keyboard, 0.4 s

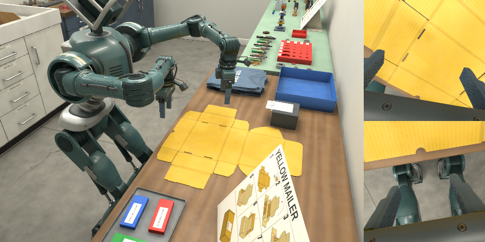R -68 640 1073, -2 100 0, -29 0 -96, 71. L 179 575 1096, 0 100 0, 3 0 -100, 110. Base. Camera 746, 0 54 84, 100 0 0

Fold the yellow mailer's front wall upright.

R> d3 f31 w1 x11 L> d6 f74 s74 q25
